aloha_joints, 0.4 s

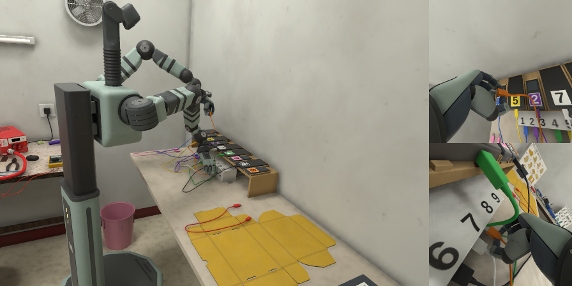R joints 103 -15 24 80 63 -34 99, 456 -168 20, 2 -3 -100, -30 -95 3, 5, tips 14 26 90, 15 50 92, 5 38 52, -8 36 47. L joints 140 -8 34 89 35 -13 30, 591 15 270, 7 -20 -98, -94 -34 0, 2, tips 12 -28 90, 16 -48 92, 5 -38 52, -8 -37 47. Torso joints 752. Base. Camera -388 -1125 647, 63 70 -33, 76 -65 8
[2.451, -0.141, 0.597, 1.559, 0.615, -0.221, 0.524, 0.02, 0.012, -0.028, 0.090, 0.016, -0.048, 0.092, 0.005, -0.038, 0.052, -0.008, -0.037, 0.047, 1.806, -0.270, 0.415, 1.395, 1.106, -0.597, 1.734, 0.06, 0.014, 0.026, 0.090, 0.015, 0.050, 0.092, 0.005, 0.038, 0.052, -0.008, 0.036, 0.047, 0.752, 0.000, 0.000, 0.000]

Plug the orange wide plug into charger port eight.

[2.452, -0.140, 0.597, 1.559, 0.615, -0.221, 0.524, 0.00, 0.013, -0.036, 0.087, 0.017, -0.039, 0.087, 0.005, -0.038, 0.052, -0.008, -0.037, 0.047, 1.813, -0.267, 0.427, 1.415, 1.108, -0.589, 1.749, 0.00, 0.016, 0.035, 0.087, 0.017, 0.042, 0.088, 0.005, 0.038, 0.052, -0.008, 0.036, 0.047, 0.752, 0.000, 0.000, 0.000]
